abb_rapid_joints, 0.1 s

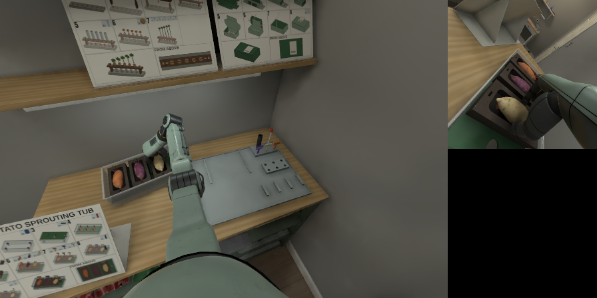R joints -2 53 45 38 -91 -97, 783 156 104, 21 3 -98, -14 99 0, 26, tips 19 25 149, 20 87 150, 8 54 76, -13 52 68. Torso joints 676. Base. Camera 108 -22 798, 68 -19 -71, -27 -96 0
MoveAbsJ [-2.4,53.2,45.5,38.2,-90.6,-96.5], vmax, fine, tool0;
g_MoveTo 26.5;
Set_thumb [19.0,25.2,148.6];
Set_index [19.9,87.1,149.8];
Set_middle [8.3,54.3,75.9];
Set_ring [-13.3,52.0,67.6];
Set_torso [676.1];
Set_base [0.0,0.0,0.0];

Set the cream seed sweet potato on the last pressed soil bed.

MoveAbsJ [-2.4,53.2,45.6,38.2,-90.7,-96.5], vmax, fine, tool0;
g_MoveTo 26.9;
Set_thumb [19.0,24.4,148.6];
Set_index [19.7,88.0,149.8];
Set_middle [8.4,53.5,76.4];
Set_ring [-13.3,52.1,67.6];
